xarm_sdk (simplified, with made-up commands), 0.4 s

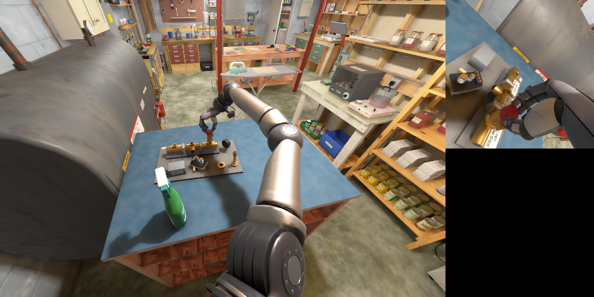R 457 -518 154, 0 0 -100, 85 52 0, 18, tips 13 24 104, 19 56 105, 3 53 106, -10 49 102. Base. Head -57 43. Camera 97 -71 577, 39 -61 -69, -84 -54 0
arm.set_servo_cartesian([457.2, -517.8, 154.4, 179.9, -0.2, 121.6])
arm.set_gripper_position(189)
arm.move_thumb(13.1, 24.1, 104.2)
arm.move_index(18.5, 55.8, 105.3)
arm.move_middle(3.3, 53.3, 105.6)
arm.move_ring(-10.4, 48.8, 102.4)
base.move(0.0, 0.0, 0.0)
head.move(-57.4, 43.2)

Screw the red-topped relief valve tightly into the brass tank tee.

arm.set_servo_cartesian([466.8, -522.6, 154.5, 179.9, -0.2, 116.9])
arm.set_gripper_position(31)
arm.move_thumb(15.0, 42.7, 98.0)
arm.move_index(17.1, 43.5, 101.6)
arm.move_middle(3.4, 47.8, 103.2)
arm.move_ring(-10.4, 49.4, 102.4)
base.move(0.1, 0.2, 0.0)
head.move(-57.3, 43.2)
